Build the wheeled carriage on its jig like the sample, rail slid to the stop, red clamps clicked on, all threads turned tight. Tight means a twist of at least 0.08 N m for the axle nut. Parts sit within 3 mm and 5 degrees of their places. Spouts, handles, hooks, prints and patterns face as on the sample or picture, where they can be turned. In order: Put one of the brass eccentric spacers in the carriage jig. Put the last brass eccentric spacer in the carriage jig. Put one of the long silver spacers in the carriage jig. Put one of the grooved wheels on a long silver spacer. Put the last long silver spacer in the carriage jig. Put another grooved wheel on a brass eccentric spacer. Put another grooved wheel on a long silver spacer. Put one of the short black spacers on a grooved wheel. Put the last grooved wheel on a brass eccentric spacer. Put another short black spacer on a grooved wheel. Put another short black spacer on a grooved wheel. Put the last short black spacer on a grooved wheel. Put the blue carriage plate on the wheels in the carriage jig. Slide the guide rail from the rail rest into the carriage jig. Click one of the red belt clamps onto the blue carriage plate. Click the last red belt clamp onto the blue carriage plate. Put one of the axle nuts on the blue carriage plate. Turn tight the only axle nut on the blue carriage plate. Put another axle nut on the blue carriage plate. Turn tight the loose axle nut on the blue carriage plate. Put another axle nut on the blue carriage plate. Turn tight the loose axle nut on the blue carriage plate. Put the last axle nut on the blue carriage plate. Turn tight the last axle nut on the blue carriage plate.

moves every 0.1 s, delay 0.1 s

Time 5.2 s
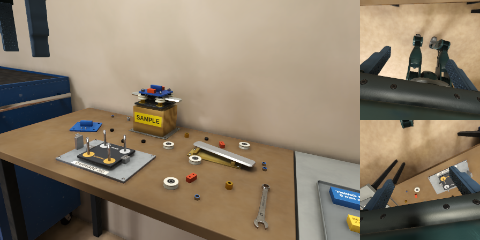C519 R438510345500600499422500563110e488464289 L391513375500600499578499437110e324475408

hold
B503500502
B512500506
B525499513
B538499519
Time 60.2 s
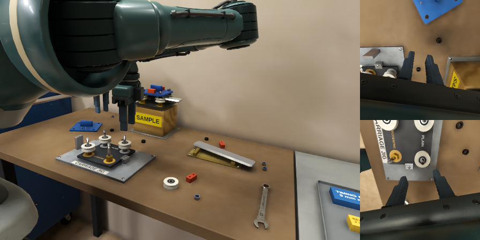C519 R463565415499600500516500599051e529492384 L431570461500600499563500577027e355499460

R539513466 L545519477
R541514465 L542520478e547511498
R541514465 L531526483500500500500
R540514465 L520530490
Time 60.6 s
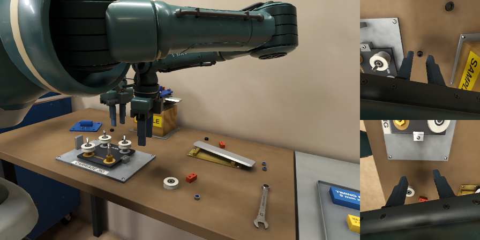C519 R480570401499600500516500599051e540494364 L449578450500600500564500577027e374504460

R538515466 L509529496500500500500
R535516469 L503523499
R526522477499500499500 L500513500
R516528487
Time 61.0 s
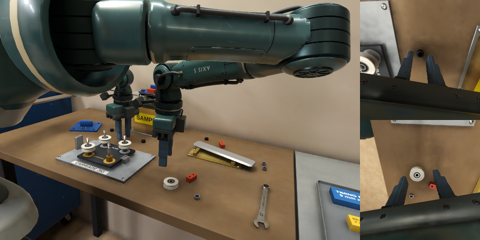C519 R494577386499600500516500599051e546498338 L452590448500600500564501577027e381511458

R507528495e500505502
R503523498e499505507
R501512501e500502506
R500504500e500501502
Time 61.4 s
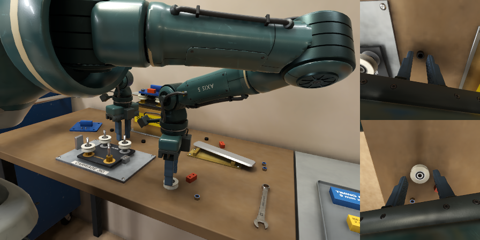C519 R497588384500600499516501599051e546501335 L452590449500600500564500577027e381511458

hold
hold
L499506501
L499511501500500500473
L499509500
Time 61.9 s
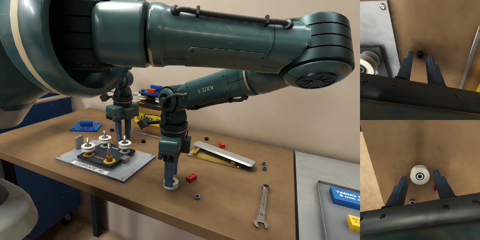C519 R497588384500600500516501599051e546502335 L452590449500600500564500577027e381512458

hold
hold
hold
hold
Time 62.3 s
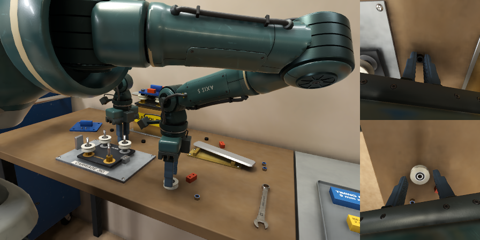C519 R497588384500600500516501599051e546502335 L452593449500600500564500577015e381513458

L500490500
L500478498
L497467493
L493463486
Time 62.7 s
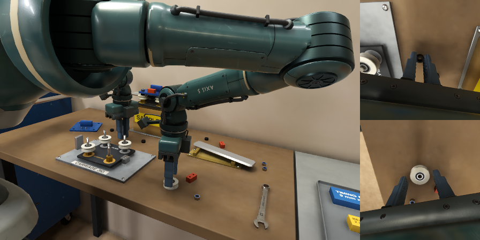C519 R497588384500600499516501599051e546502335 L452587448500600500564500577015e380511458

L489465475
L486471467e492482502
L485479464e492485502
L486485467
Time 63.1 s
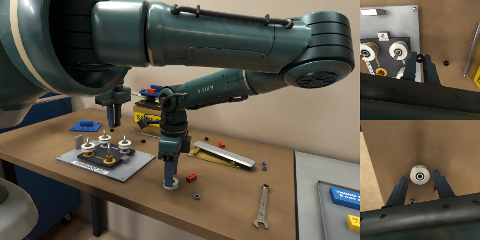C519 R497588384500600499516501599051e546502335 L446573437500600500564500577015e376503460

L489496476
L494504486
L497506493
hold
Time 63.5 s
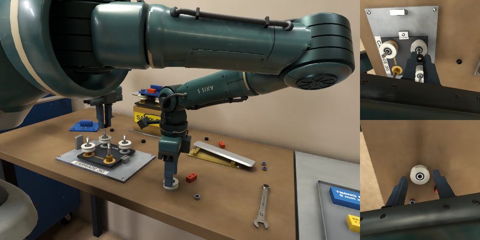C519 R497588384500600500516500599051e546502335 L442572428500600500564501577015e375501460

hold
hold
L500501500
L500503501
L500505501
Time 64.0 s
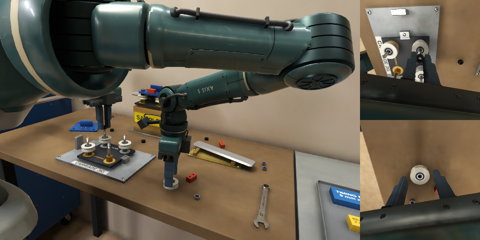C519 R497588384500600500516501599051e546502335 L442572428500600499564501577015e375501460

L500505501
L500506500
L500506500
L500506500
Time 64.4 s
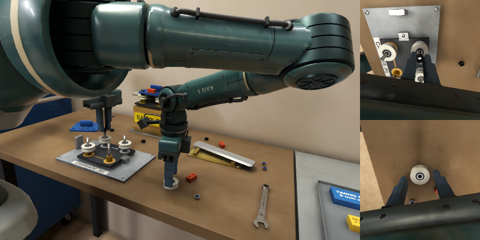C519 R497588384500600499516501599051e546502335 L442574428500600499564501577015e375502460

L500506500
L500506500
L500505500
L500504500
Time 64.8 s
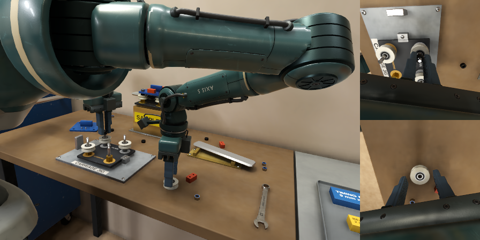C519 R497588384500600499516501599051e546502335 L442577428500600499564501577015e375504460

hold
hold
hold
R500505500
R500510500500499500500 L500501500
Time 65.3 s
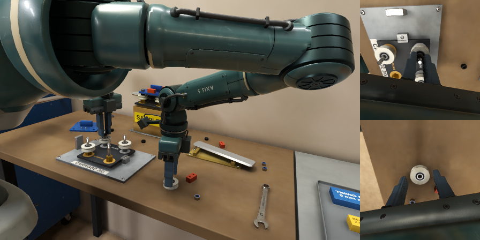C519 R497588384500600499516501599051e546502335 L442578428500600499564501577015e375504460

R500511500 L500505500
R501509500 L500508500
L500506500
R500501500
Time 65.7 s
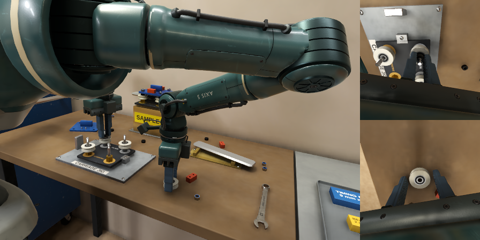C519 R497592384500600499515501599051e546504336 L442579428500600500564501577015e375505460

hold
R500500500500500500460 L500501500500500500510
R500500500500500500460 L500501500500500500508
R500500500500500500460
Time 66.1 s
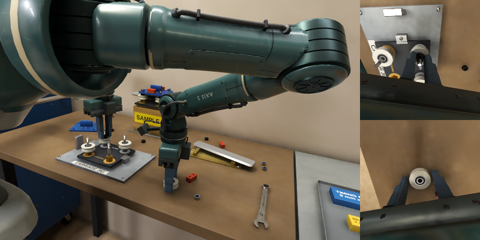C519 R497592384500600499515501599043e546504336 L442580428500600500564500577022e375506460

R500500500500500500461
hold
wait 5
R499488501 L500488500
R497476502 L499476501500500500504
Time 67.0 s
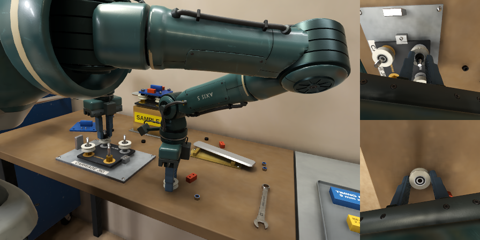C519 R497592384500600499515501599039e546504336 L442580428500600500564501577023e375506460

R492467506 L493472504
R484464512 L487476509
R474468520e497486536 L482487519
R465476525e492486553 L482498528
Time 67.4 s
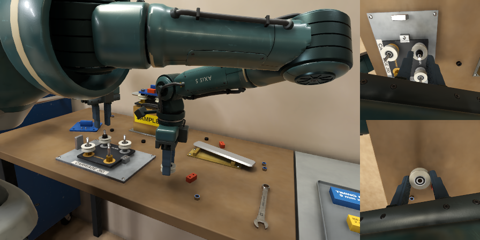C519 R494580387500600500515500599039e546500338 L439570430500600500564500577027e371500460

R459483526e485489561 L486507540
R454487524500500501500e478492562 L492512549
R450489519e473493560 L496513553
R447492513 L498514553
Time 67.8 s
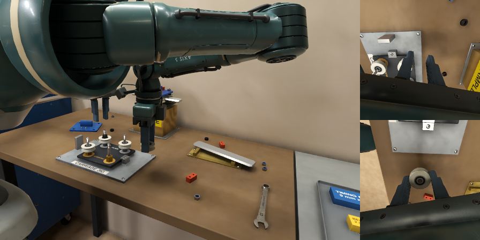C519 R478571398500600499515501599039e541495362 L434571447500600499564501577027e361500461

R449495507 L498515551
R454497504 L499516548501500499500
R466504502 L500522535
R480510501 L501528522
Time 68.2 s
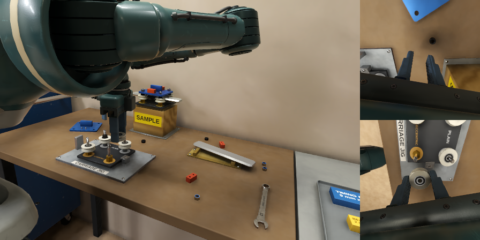C519 R456569402500600499515501599039e528495385 L434578469500600500564500577027e361504461

R492508500 L501528510
L501522503
L500512500
L500505499500499500500
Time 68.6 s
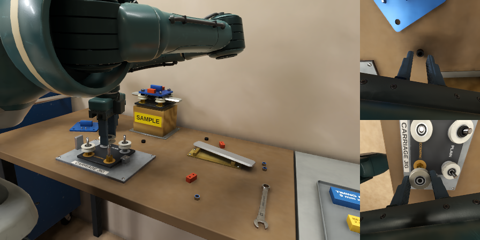C519 R451571403499600499515501599039e524497390 L434589475500600500564500577027e364510460

hold
hold
hold
R500501500
R501503500500500499500
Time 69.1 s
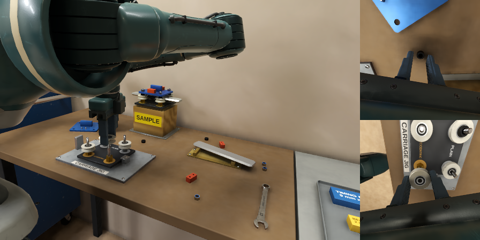C519 R451571403499600499515501599039e524497390 L434590474500600500563500577027e364510460

R501505500
R500506500
R500506500
R500506500
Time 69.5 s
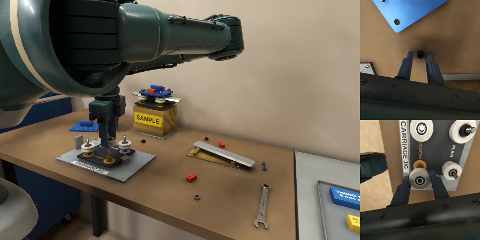C519 R451573403500600499515501599039e523498391 L434590474500600500563500577027e364510460

R500506500
R500506500
R500505501
R500505501
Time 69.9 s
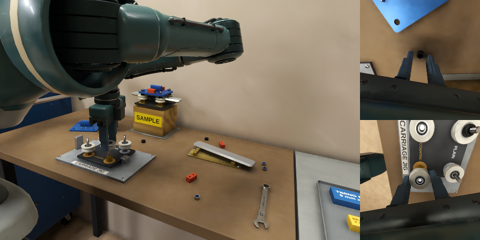C519 R451576403500600499515501599039e523500391 L434590474500600500563500577027e364510460

hold
hold
hold
R500508500
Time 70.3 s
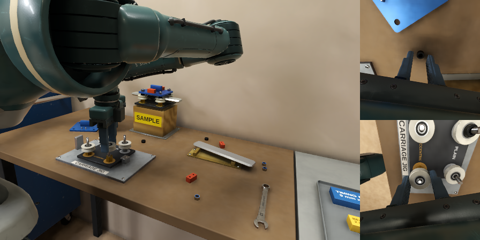C519 R451577403500600499515501599039e523501391 L434590474500600500563500577027e364510460

R501515500 L500501500
R500515500 L500506501
R500510500e497503502 L500510502500501500500
R500505500 L500508501
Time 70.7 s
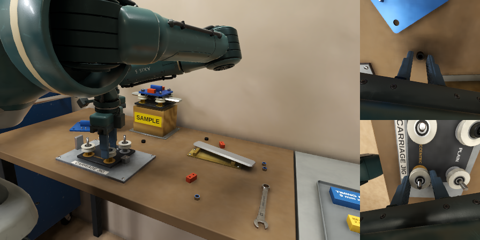C519 R451582403500600499515501599039e523503391 L434591475500600500564500577027e364511460

L500504500
hold
R500501500500500500510 L500500500500500501473
R500501500500500500508
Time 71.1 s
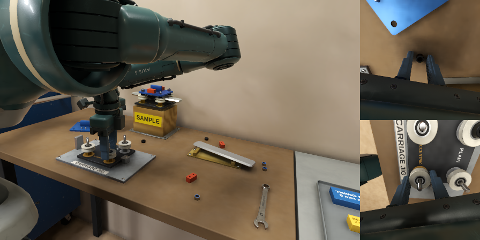C519 R451583403500600499515501599039e522503392 L434593475500600500564500577025e365512460

L500500500500500500500
R500500500
hold
hold
R500488500
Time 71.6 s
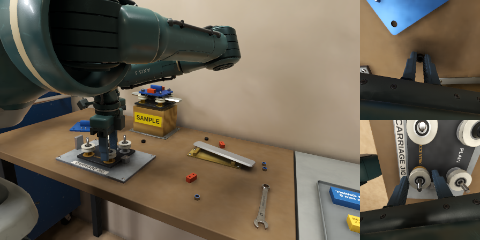C519 R451583403500600499515501599047e522503392 L434593475500600500564500577015e365512460

R500474500500500500480
R500463501500501500500
R502460502
R509468507500502500500
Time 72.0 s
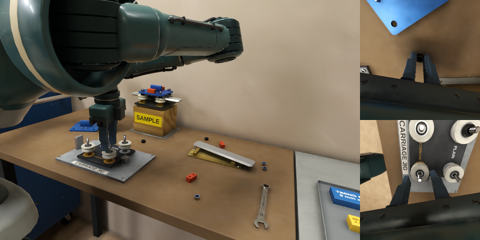C519 R451574403500600500516500599035e523498391 L434593475500600500564500577015e365512460

R517481514500502500500
R527494524499503500500
R536503531499504500500 L500498500
R541508534500504500500e515502481 L500488500
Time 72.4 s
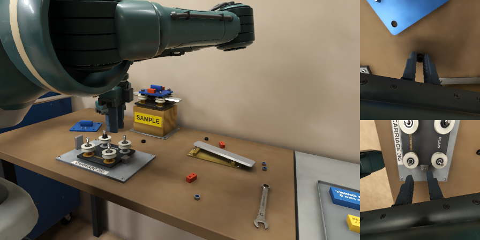C519 R458564409500600499519501598027e528492385 L434593475500600500564500577015e365512460

R542508535500503500500e512502484 L500477497
R542507536501503500500e510503487 L500469489e493482502
R542508536501504500500 L501466480e492480501
R542508536501504500500 L502472467e495482501
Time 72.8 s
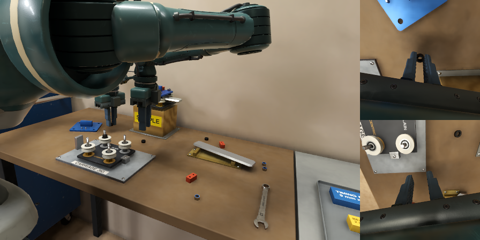C519 R477568423499600499524501597027e534494377 L434585473500600500564500577015e363507460

R542508536500504500500 L502481456e495490500
R542508536500504500500 L501489449e499494501
R541507536501504499500 L503490447
R541509535500504499500 L502493445
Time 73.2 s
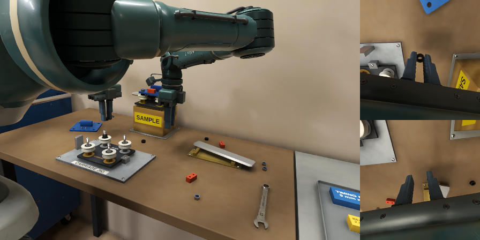C519 R495571438499600499530501595027e534496376 L434575456500600500564500577015e361502461

R542506536501504499500 L503490446
R541508536501504500500 L502492446
R541508536501504500500 L503492447
R538509534500503499500 L503493450
